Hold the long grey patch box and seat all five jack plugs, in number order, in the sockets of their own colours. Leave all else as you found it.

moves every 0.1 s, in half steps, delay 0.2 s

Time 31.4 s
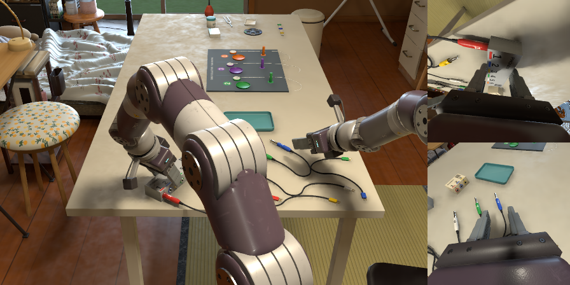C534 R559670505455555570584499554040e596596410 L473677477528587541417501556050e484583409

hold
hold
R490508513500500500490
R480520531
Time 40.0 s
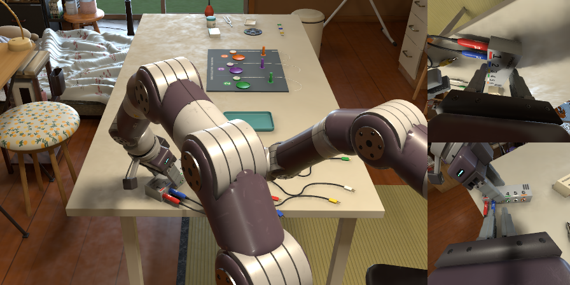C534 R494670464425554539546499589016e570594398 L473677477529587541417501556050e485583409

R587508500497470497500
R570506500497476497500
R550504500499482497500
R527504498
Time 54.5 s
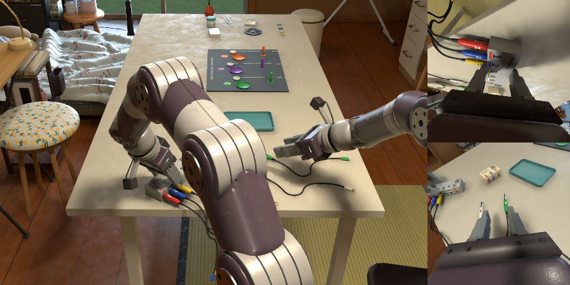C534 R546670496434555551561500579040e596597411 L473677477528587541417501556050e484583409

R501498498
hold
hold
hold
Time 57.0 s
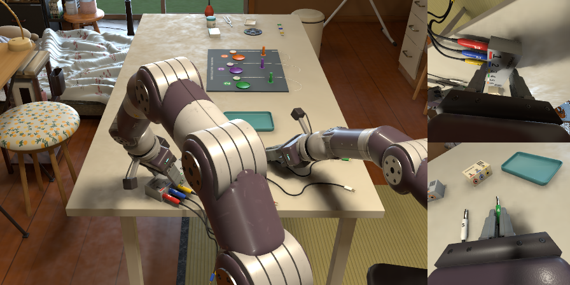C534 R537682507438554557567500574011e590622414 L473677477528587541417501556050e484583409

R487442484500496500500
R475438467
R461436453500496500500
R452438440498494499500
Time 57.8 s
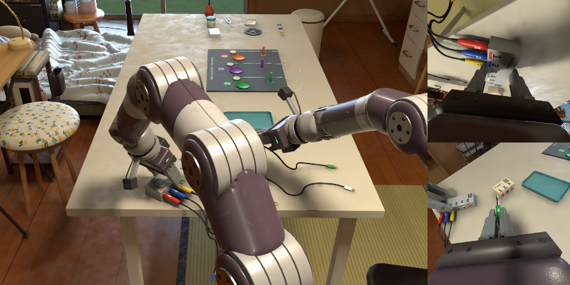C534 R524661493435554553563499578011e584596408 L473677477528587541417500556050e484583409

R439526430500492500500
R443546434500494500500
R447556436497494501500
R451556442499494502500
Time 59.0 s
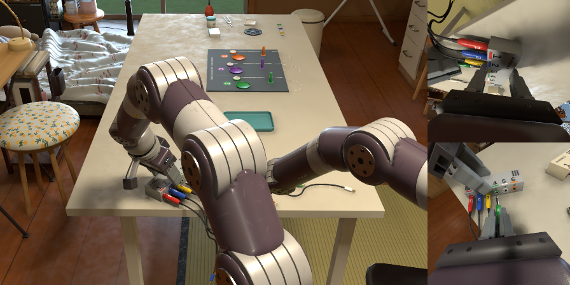C534 R496681468431555547557501582011e566604399 L473677477528587541417501556050e485583409

hold
R500494500502498501500
R499492502503498503500
R497494503
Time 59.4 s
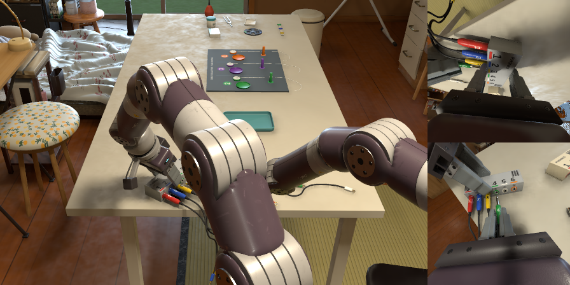C534 R496681469431555547556501583011e566604399 L473677477528587541417501556050e485583409

R495496502
R492498503
R489498506
R488498508502500501500
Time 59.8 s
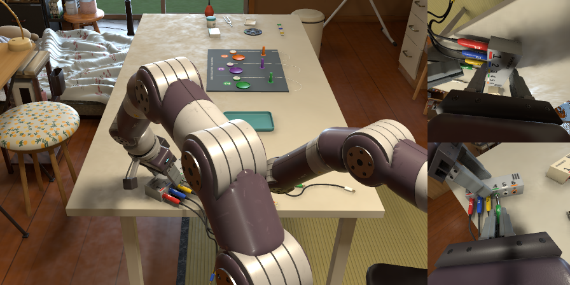C534 R495680470430553547556500583011e566605399 L473677477528587541417501556050e485583409

R488496508
R485496509
R485496511
R482496512502498501500
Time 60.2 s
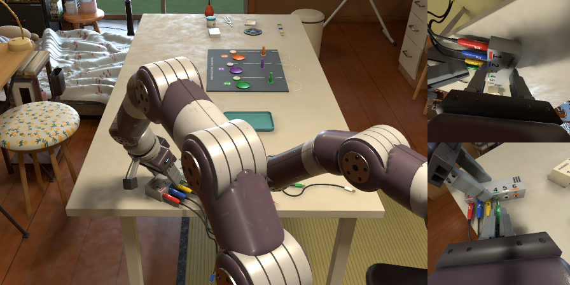C534 R492681471430553547556500583011e565608400 L473677477528587541417501556050e485583409

R480496511
R480494511
R480494511501500503500
R477494512
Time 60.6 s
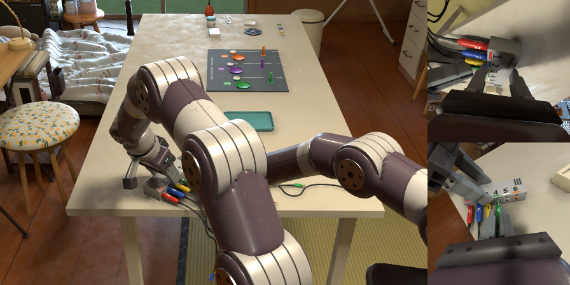C534 R489681474429554546555500584011e564611400 L472677478526587543416499555050e485583408

R481494509
R486494507
hold
hold
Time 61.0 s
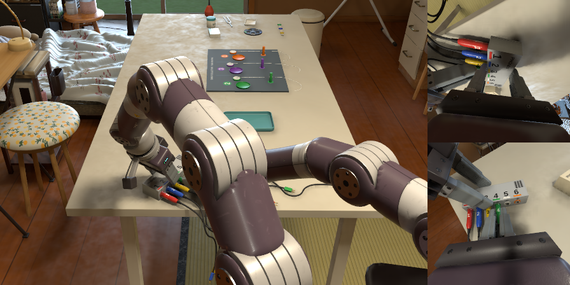C534 R486681476429554546555500584011e563616401 L471677479525587544416497554050e485582408

R491492501503500503500
hold
R494492498
R503492493503502503500
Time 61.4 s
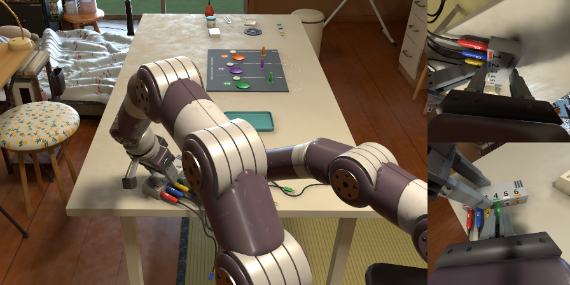C534 R486681476429554546555500584011e563617401 L471677479524587544416496554050e485582408

R512494488
R512494488503502503500
R510496491
R507496494
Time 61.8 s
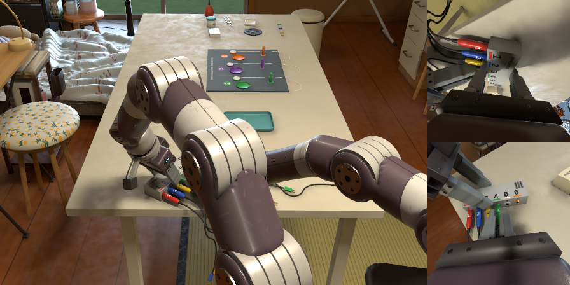C534 R487681475430553547556500583011e563614400 L473677478527587542417500556050e485582408

hold
R504496495500500500500
hold
hold
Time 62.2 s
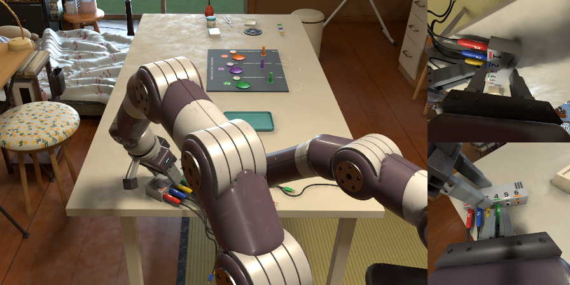C534 R488681474430553548556500583011e564612400 L473677477529587541417501556050e485583409

hold
R501496498500500500510
R500494500500498500504
R508480497
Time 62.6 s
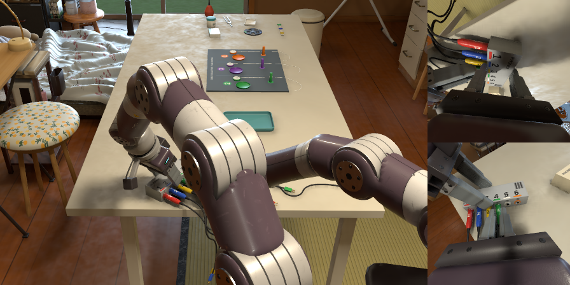C534 R488681474430553548556500583011e564612400 L473677477529587541417501556050e485583409

R521466492
R543462492500502500500
R564466499498504499500
R588470507498506499500
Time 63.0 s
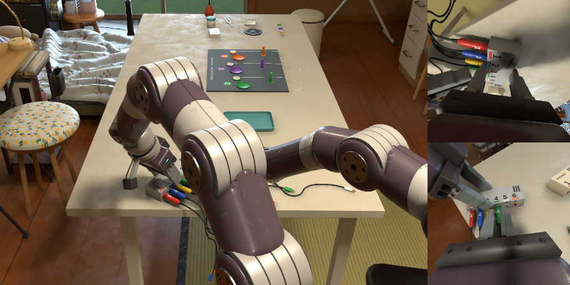C534 R491676474429553548556500583015e565608400 L473677477529587541417501556050e485583409

R608474512499506497525
R612482513499506497500
R607492513499506497500
R606500513499506497500
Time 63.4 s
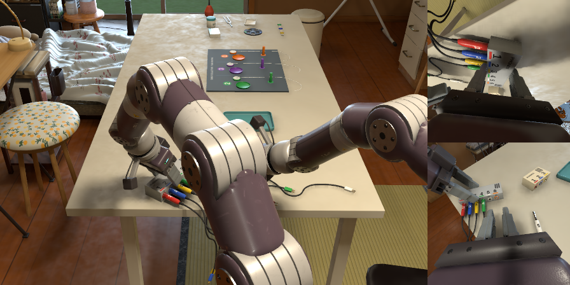C534 R511669476432553551560500580035e574594401 L473677477528587541417501556050e484583409

R602506511498506499500
R583506509498506499500
R560504508
R532504503
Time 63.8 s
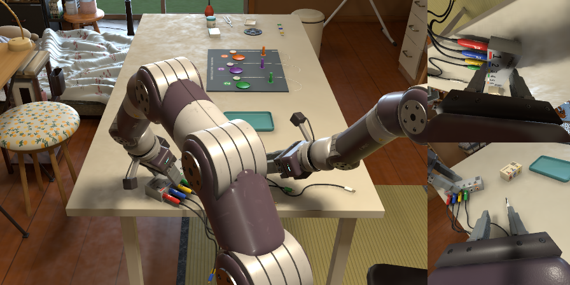C534 R531669478434554553563500578040e586588403 L473677477528587541417501556050e484583409

hold
R503498499500502500500
hold
hold
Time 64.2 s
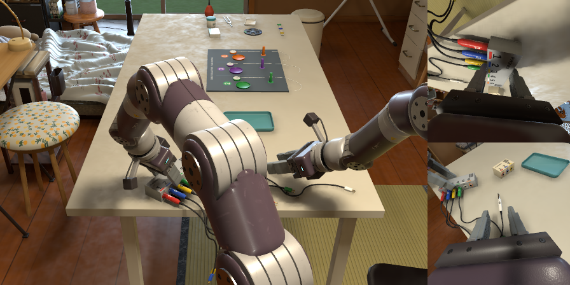C534 R539670479436554554564500577040e590588404 L473677477528587541417501556050e484583409

hold
R487510510502500501486
R473520521503500503500
R465526531505500504500
R462528534505500504500
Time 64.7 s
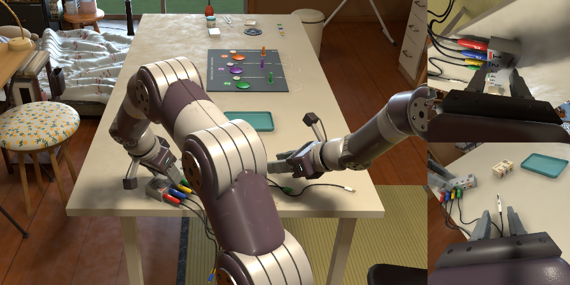C534 R537671480436554554565500576026e589589404 L473677477528587541417500556050e484583409

R470528524
R483526514503502503500
R491526507
R495524502
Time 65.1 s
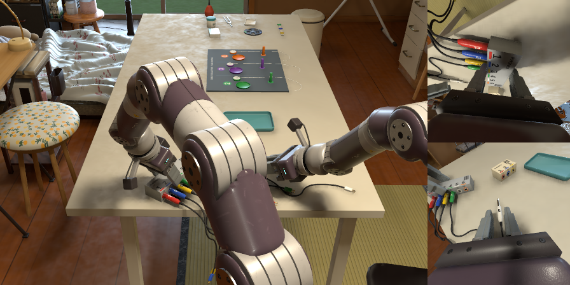C534 R530678487434551555564500577026e585601408 L473677477529587541417501556050e484583409

R498512499
R501502498
hold
R501500498500500500474
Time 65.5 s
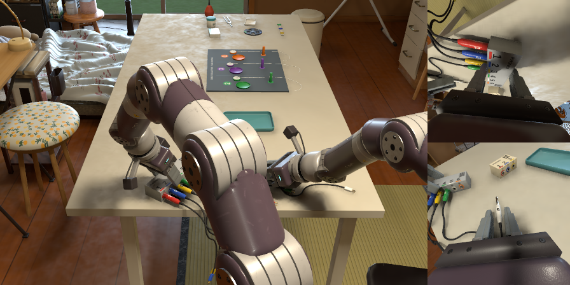C534 R528682488434550556565500576026e584606409 L473677477528587541417501556050e484583409

hold
hold
hold
R501500498
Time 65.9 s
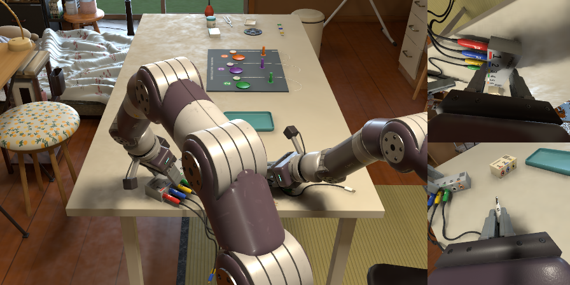C534 R528682488434550556565500576011e584606409 L473677477528587541417500556050e484583409

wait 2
R501480498
R497460497500498500500
R480454485500496500500
R462458471500494500500
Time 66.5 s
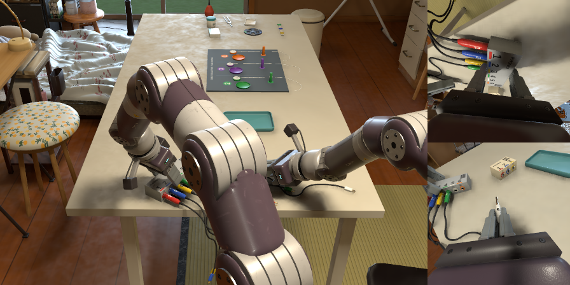C534 R528680489434550556565500576011e584605408 L473677477529587541417501556050e484583409

R443472456500492500500
R428486445500492500500
R426502444500492500500
R429512448500492500500
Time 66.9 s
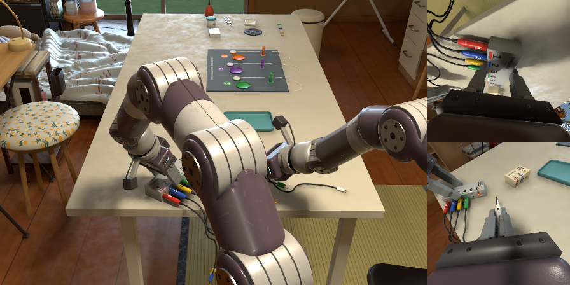C534 R518673481432550553561500579011e581598405 L473677477528587541417501556050e484583409

R441522464499492502500
R456526481
R468526497
R480524507
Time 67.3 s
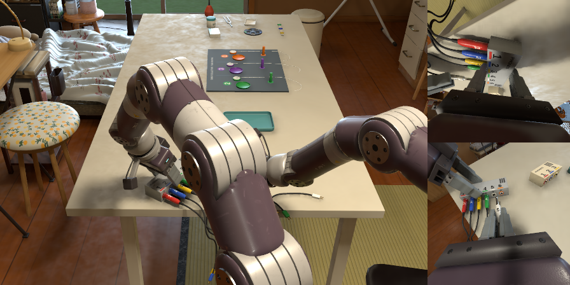C534 R504677472429550549557500582011e572599401 L473677477528587541417501556050e485583409

R491514505
hold
hold
hold
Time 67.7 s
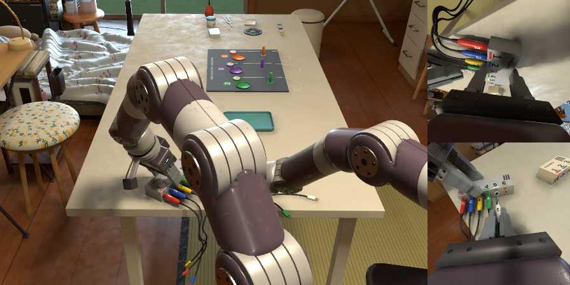C534 R499681473428550549557500582011e569606401 L473677477528587541417501556050e485583409

hold
hold
hold
hold
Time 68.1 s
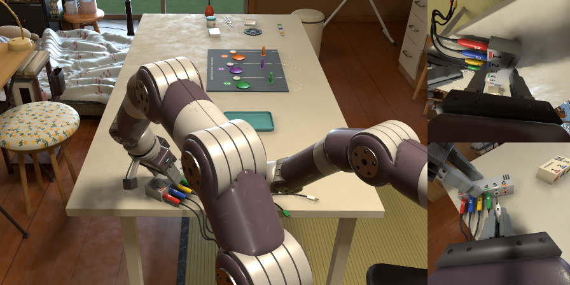C534 R499681473428550549557500582011e569606401 L473677477528587541417501556050e485583409

hold
hold
hold
hold
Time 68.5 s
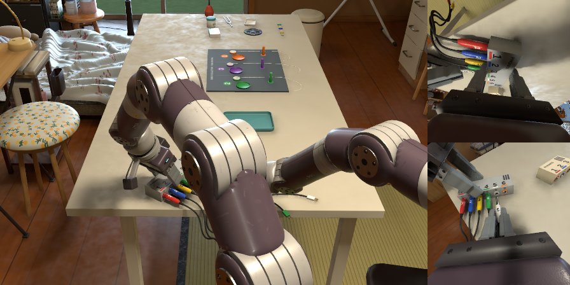C534 R500681473428550549557500582011e569606401 L473677477528587541417501556050e485583409

hold
hold
hold
hold
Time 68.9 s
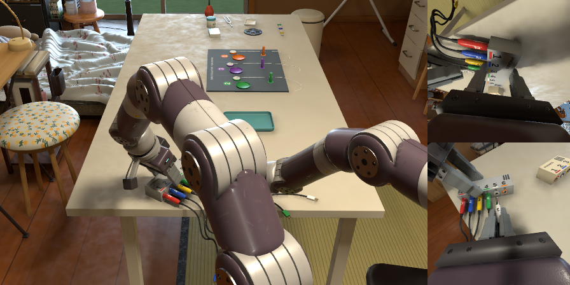C534 R500681473429550549557500582011e569606401 L473677477528587541417501556050e485583409

hold
hold
hold
hold
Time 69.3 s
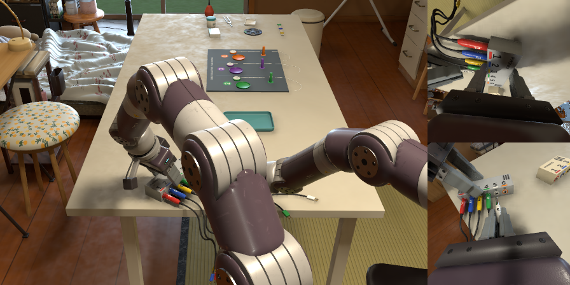C534 R500681473428550549557500582011e569606401 L473677477528587541417501556050e485583409

hold
hold
hold
hold
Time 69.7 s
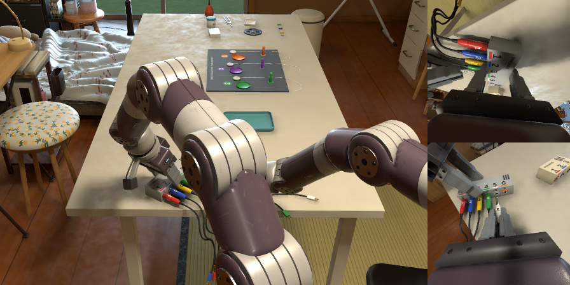C534 R500681473428550549557500582011e569606401 L473677477528587541417501556050e485583409

hold
hold
hold
hold
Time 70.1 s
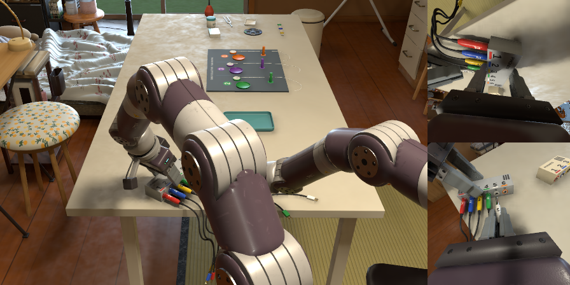C534 R500681473428550549557500582011e569606401 L473677477528587541417501556050e485583409

hold
R497496503502500501500
R493494506501500503500
R491496507
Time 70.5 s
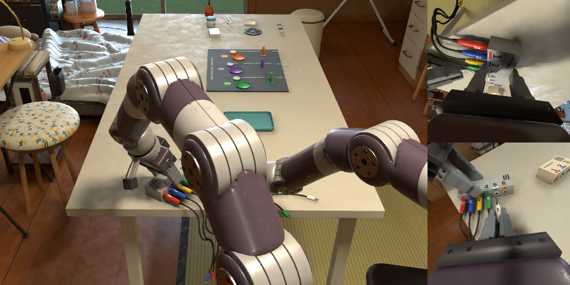C534 R499681473428550549557500582011e569606401 L473677477528587541417501556050e485583409

R491498507
R489498504
R487496505502500501500
R486498507
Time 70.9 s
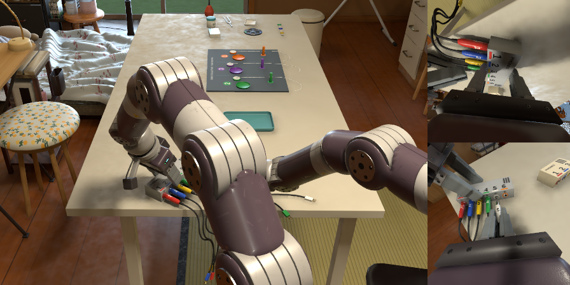C534 R497681475428549549557501582011e569609402 L473677477528587541417501556050e485583409

R485496509500498500500
R482496512500496500500
R481496514502496501500
R482496512501496503500
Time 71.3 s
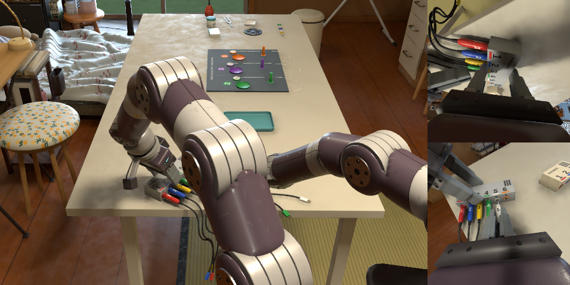C534 R494681477428550548556501583011e567611402 L473677478527587542417500555050e485583409

R480494511
R480494511
R481494509
R487494505
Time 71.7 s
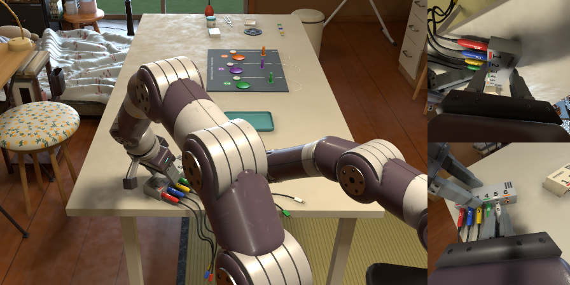C534 R490681480427550546554501584011e567617403 L472677478525587543416498554050e485582408

hold
hold
hold
R501494494503502503500
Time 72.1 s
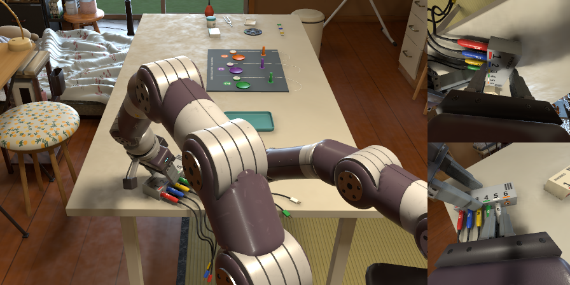C534 R489681481427550546554501584011e566620403 L471677479524587544415497553050e485582408

R510494487503506503500
R513494486
R512496488502504501500
R509498493500502500500
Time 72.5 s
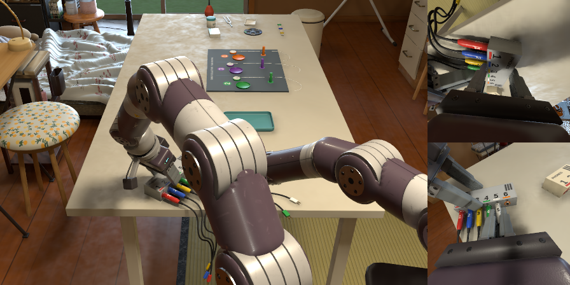C534 R491681479428549549556500583011e566616402 L473677478527587542417499555050e485582408

R507498494
hold
hold
hold
